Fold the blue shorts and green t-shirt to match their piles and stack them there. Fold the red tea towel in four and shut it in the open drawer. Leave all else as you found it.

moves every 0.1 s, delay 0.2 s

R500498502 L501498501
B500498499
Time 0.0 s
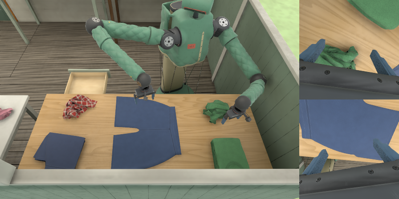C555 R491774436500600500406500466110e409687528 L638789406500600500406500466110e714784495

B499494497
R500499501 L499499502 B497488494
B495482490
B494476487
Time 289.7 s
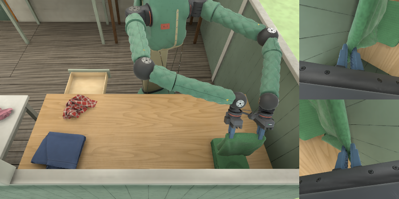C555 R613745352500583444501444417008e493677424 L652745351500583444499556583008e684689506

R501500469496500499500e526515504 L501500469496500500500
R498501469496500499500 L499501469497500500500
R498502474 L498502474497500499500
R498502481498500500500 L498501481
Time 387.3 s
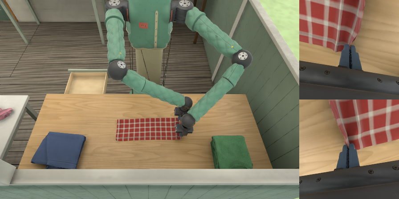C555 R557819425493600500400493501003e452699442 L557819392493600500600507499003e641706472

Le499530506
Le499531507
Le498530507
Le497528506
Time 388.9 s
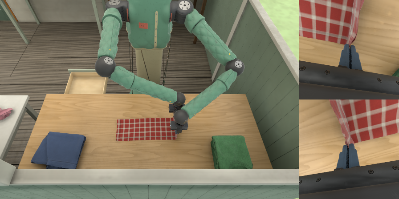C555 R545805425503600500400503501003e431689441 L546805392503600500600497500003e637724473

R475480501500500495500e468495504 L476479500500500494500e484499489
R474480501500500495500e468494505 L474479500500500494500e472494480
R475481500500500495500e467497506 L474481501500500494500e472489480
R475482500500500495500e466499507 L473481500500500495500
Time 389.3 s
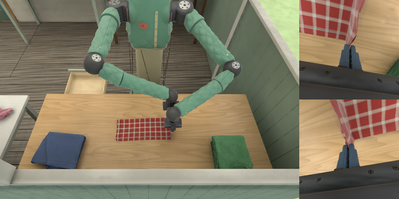C555 R535797425511599500401511500003e416684443 L536797391510599500599490500003e629722466

R473484501500500495500e465502508 L473485501500500495500
R473485500500500494500e465502509 L474485500500499494500
R473487500500500494500 L473485500500499494500
R471490501500499494500 L471489501500500494500
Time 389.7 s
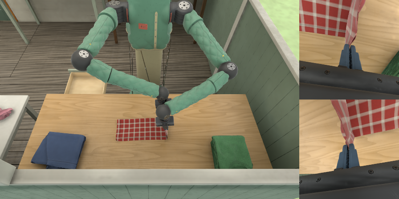C555 R525790424518598500402518500003e400681446 L525790391518598500598482500003e619717459

R471488500500499494500 L471488500499500494500
R470488500500500494500 L471488500499500494500
R470490500500500494500e463508516 L470490500500500494500
R470492500500500494500e467508516 L470491500500500493500
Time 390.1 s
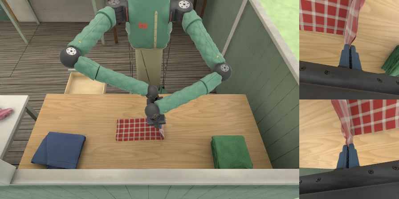C555 R513785424527596500404527499003e383682452 L514786390526596500596474501003e606715453

R471494500500500494500e467510517 L471493500499499494500
R471497500500500494500e467511518 L471496500499500494500
R472499500500499494500 L472499501500500494500
R473503501500499494500 L472503501500500494500e455512493
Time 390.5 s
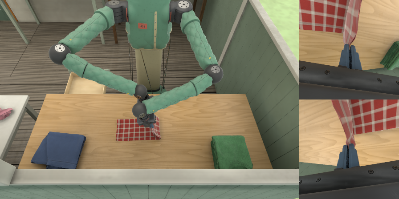C555 R500783423535594500406535499003e367683461 L501783390535594500594465501003e591713448

R473505500500500494500 L472505500499500494500
R472507500500500494500 L472507500499500494500
R473507500499500494500e475517520 L473507500499500494500
R473509501499500494500e478516519 L474508501500500494500
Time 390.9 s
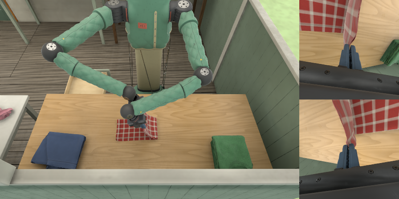C555 R487784423544590500410544499003e353689470 L488785389544590500590456501003e574716445

R475510500499500494500 L475509501499500495500
R476512500500500495500 L476512500499499495500
R477512500500500495500 L477511500499499494500
R478516501500500495500 L478515501500500494500
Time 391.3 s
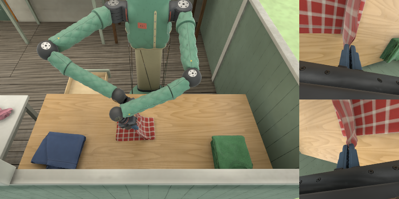C555 R475789422552586500414552498002e343695479 L476789389551586500586449502003e558718445

R479518501500500494500 L479518501500501495500
R480518500499500494500e490521514 L480519500499500495500
R480520501499500495500 L481519500499500495500
R481520501500500495500 L480520501499500495500
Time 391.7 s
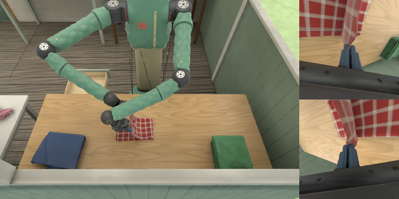C555 R465796422559581500419559498002e336702487 L466797388558581500581442502003e542722447

R480521501500500495500 L480520501499500495500
R479520500499500495500 L479520501500500495500
R480519501499500495500 L480518501500500495500
R480519500500500495500 L480520502499500495500
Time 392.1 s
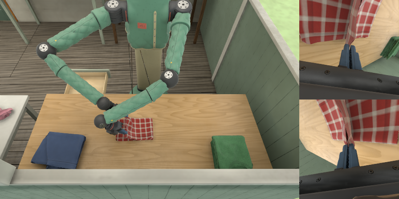C555 R456806421565576500424565498002e331710494 L457806388565576500576435503003e525727451

R482517501500500496500 L482516501499501496500
R486514501500500497500e500516506 L486513502500501497500
R491508501499500498500 L493508503499500498500
R497503500 L499503503
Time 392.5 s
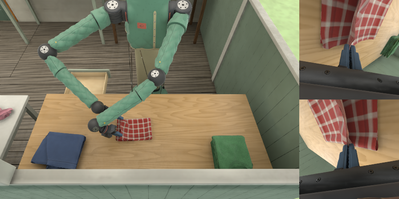C555 R447814421570572500428570497002e328717500 L448814388570572500572430502003e506732459

R501500501500500500500 L502500503
hold
hold
hold
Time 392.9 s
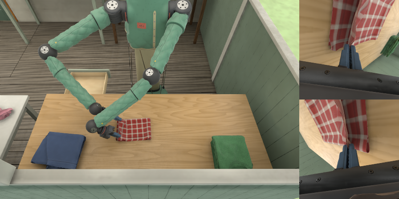C555 R446816421571571500429571497002e328718501 L447816387571571500571429503003e504733461

hold
R502498501
hold
hold
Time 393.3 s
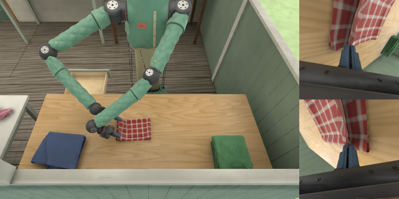C555 R446816421571571500429571497002e328718501 L446816388571571500571429503003e504733461

hold
hold
R499500502500500499500 L500499503e475514517
R497501502 L499500503e473519521
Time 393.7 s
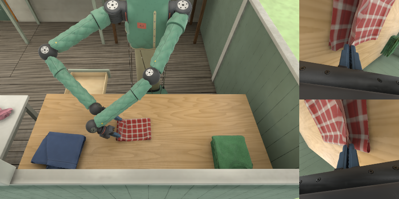C555 R446816421571571500429571497002e328718501 L447816388571571500571429503003e504733461

R495503502500500499500 L501501504501500499500e475513520
R494503501 Le476505515
R496502501
hold
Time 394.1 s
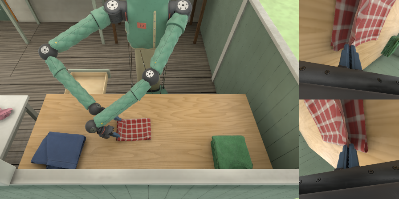C555 R444818421572570500430572497002e327720503 L446817388571570500570429503003e502738463

L503498503
hold
hold
hold
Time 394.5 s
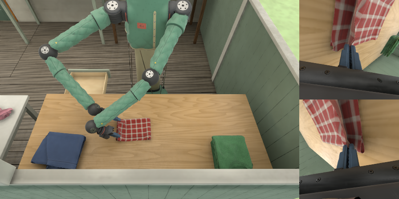C555 R443818421572570500430572497002e327720503 L446817388571570500570429503003e503738463

hold
L502499503
Le478505516
L503500503
L503501504e479507517
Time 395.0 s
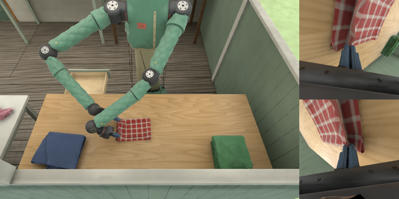C555 R443818421572570500430572497002e327720503 L446817388571570500570429503003e502738464

L502500503e479505515
L502500504e479502514
R501499501500500500510 L503500504499500500510e478501511
R501498501500500500504 L502499504499500500504
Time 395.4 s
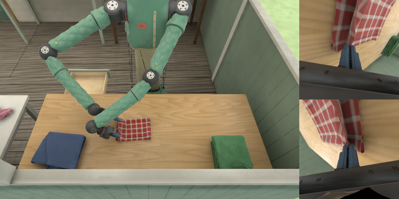C555 R443818421572570500430572497002e327720503 L446818388571570500570429503003e503742465

L502500503
hold
hold
hold
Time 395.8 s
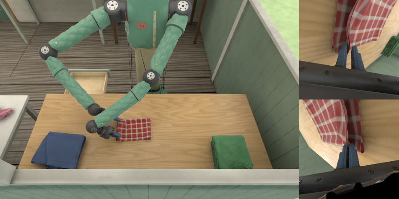C555 R443818421572570500430572497003e327720503 L446819388571570500570429503004e502742466

L503498503
L503499503
R501499501500500500504 L502499504500500500504
hold
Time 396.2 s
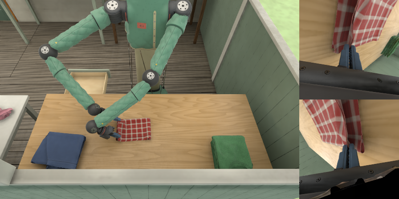C555 R443818421572570500430572497003e327720503 L446819388571570500570429503004e503742466

R501498501 L502499503
hold
R501498501500500500504
hold
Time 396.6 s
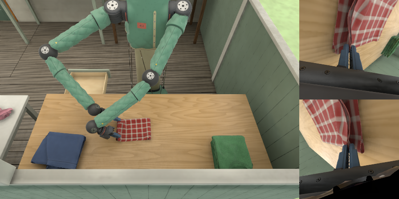C555 R443818421572569500431572497004e327720503 L446819388571570500570429503005e502743466

L503498503500500500503
L502498504
hold
hold
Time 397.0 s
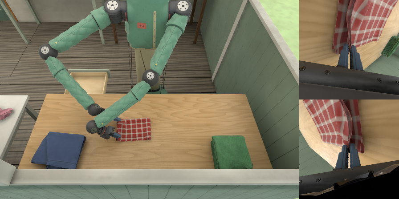C555 R443818421572569500431572497006e327720503 L446819388571570500570429503006e502743466

L502499503
hold
R501498501499500500503 L502498503500501501503
L502498503
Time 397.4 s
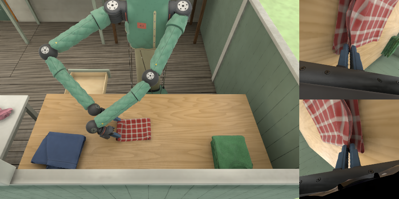C555 R443818421572569500431572497006e327720503 L446820388571570500570429503006e502743466

L502498503499500500500
L501498504
hold
hold
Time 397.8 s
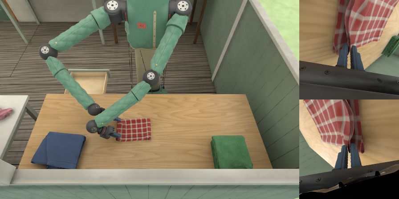C555 R443818421572569499431572497008e327720503 L446820389571570499570429503009e503743466

R501498501500500501505 L501498503
L501498503500500500505
L501498504
R501499501500500500497
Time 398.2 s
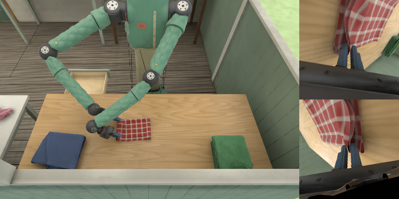C555 R443818421572570500430572497013e327719503 L446820389571570499570429503009e502743466

hold
hold
R501498502
L501498503
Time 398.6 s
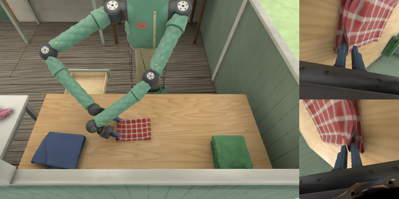C555 R443818421572569500431572497010e327720503 L446820389571570499570429503014e502743466

hold
L501497504
R500498501500500500503
L501498503500500501500
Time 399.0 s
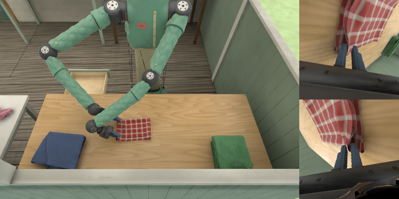C555 R443818421572569500431572497010e327720503 L445820389571570499570429503014e502743466

R501498501 L501498503
hold
R500498501 L502498504500500500503e479492507
R497497501 Le479491507
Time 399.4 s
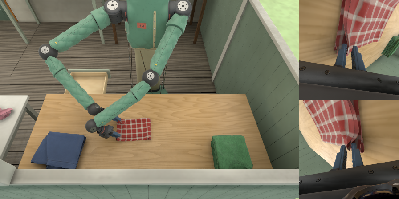C555 R443818421572569500431572497013e327720503 L445820389571570499570429503014e502743466

R495495501500500500503
R496496501
hold
hold
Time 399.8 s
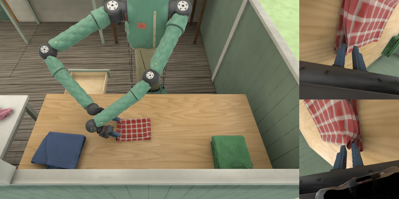C555 R441817421572569500431572497016e326719504 L445820389571570499570429503017e502741465

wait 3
R498497502500500502500 L501497503500500504500
R496496503500500505500 L498496503500500508500
R494494504500500507500 L495495502501500511500
R493492504500500508500 L492494502501500514500
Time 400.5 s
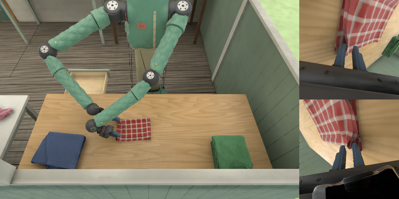C555 R440817421571571500429571497016e326718504 L445819389569573499573432504017e507741463

R492491505500499509500e501484493 L490492502500500515500
R493487505500499509504 L490489502500500515500
R496484505498497508500 L493483502501500512500
R498482506496495508508 L498477502500499510503
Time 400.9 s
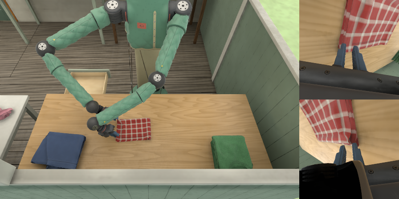C555 R437814423562578500422562497016e325710503 L440817390553585499585447503017e517742460

R499486506495492508500 L501479504499496508500
R500491506495490508504 L505485504498492507508
R502495505494488508500 L513491505497488507500
R503497504493486507504 L521494505496485507505
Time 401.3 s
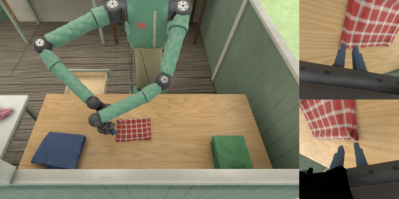C555 R436809425553585500416552486028e324705503 L439809390541591500591460507025e526743457

R504499504493485507500 L529495506495483506500
R504499505493485507505e508495487 L535495507495483506506
R505498504492486507500e509494486 L539496508495483506500
R505498503492486507504e509497487 L541497509495483506505
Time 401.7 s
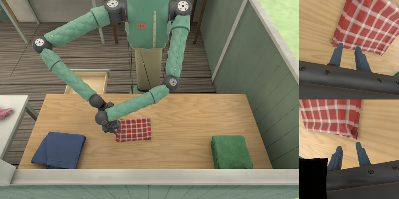C555 R436808426544590501416541464037e326702499 L449807392531595501591470530036e544749457

R505499503493485507500e509501488 L539498509496483506500
R505499503493485507503e510501487 L537498509496483506503
R505499502493485507500e510498486 L532498510496483506500
R504499501494485507500 L528499511496483505500
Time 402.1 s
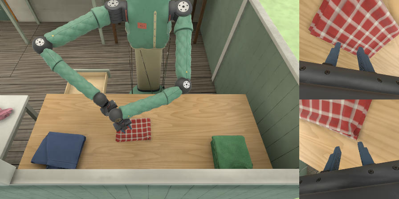C555 R438808427534594499423528442044e329700496 L465807396522598501582481553044e565757460

R504499501495484507500 L524500512496483504500
R505499501496483506500 L522500512497482504500e519512511
R504500500497483506500 L520501514498482504500
R504501500497483507500 L520501516498482504500
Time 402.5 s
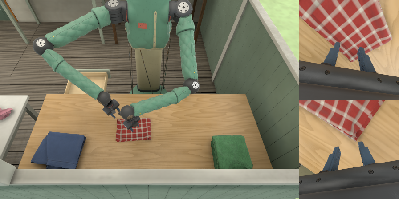C555 R440808427526597498437515424044e332699491 L476807400515599499567490574044e578764466

R504502500497483507500 L519502518498483503500e520508511
R504501499497483506500 L519502519497482503500e524501507
R504501497497483506500 L517502520497482504500e522505510
R504502497497483507500 L516504521498482504500
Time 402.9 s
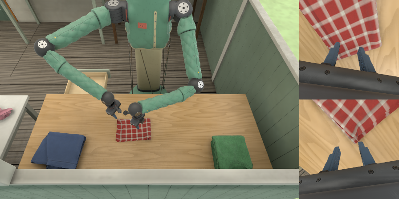C555 R441809427517599499457507410044e336697486 L484808407510600499546496589044e589768472

R504502497497483507500 L515504522498483504500
R504503497497483506500 L514505523498483504500
R504503496497483506500e517497483 L513506525498482504500
R505503496497484506500 L511505523497483503500
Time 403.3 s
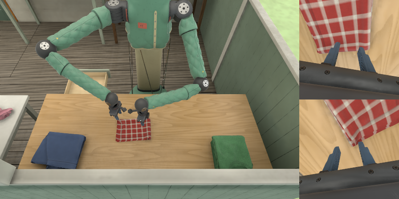C555 R443811425508600498481499402044e342696480 L491810416504600497521502598044e598775481

R504502496497486505500 L508505520498485503500
R503501497498490504500 L505504515499489502500
R501499499499495502500 L503501508499495501500
hold
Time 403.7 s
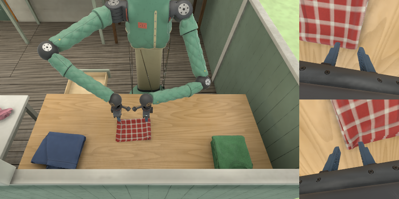C555 R444813423501600495503495400044e346694476 L495813424500600494497506600044e603781489

R500499501 L501499501500500500500
hold
hold
hold
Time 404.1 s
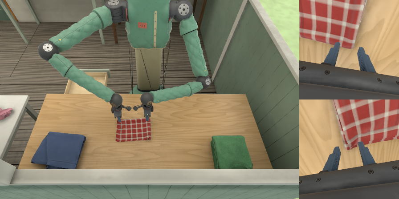C555 R444813423500600494506494400044e346694476 L495813426500600494494506600044e603782490

R502498501 L502498501
hold
L502499501
hold
hold
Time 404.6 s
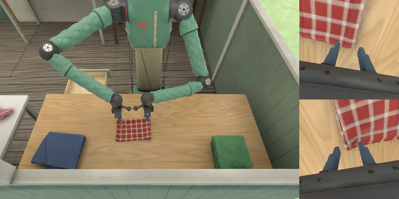C555 R444813423500600494506494400044e346694476 L496813426500600494494506600044e604782490

hold
R503504501 L500504500
R506510500500500501504 L499510500
R507516500 L499516500
R507519500 L499518500
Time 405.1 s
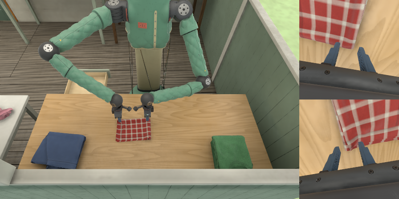C555 R445815422500600494506494400044e348696475 L495816425500600494494506600044e603782490

R504517500 L499516500
R502512501e508509494 L500513501
R501509502e508507494 L501510502
R501507502e507507495 L501508502
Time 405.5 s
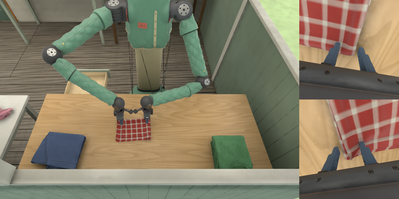C555 R447823422500600495506495400048e351700472 L494823425500600494494506600044e603784492

R501504501 L501504501
R501502500 L501503501
hold
hold
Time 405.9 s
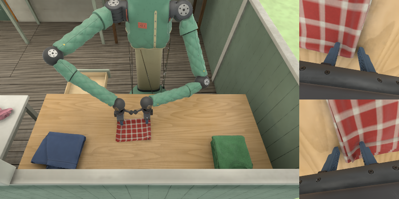C555 R447825422500600494506494400048e352701472 L494825425500600493494507600044e603785492

R501501499500500500494 L501503499501500500494
R501501497500500499487 L501503498500500500488
R501501496 L501503498
R501501497499500500492 L501503498499500500492
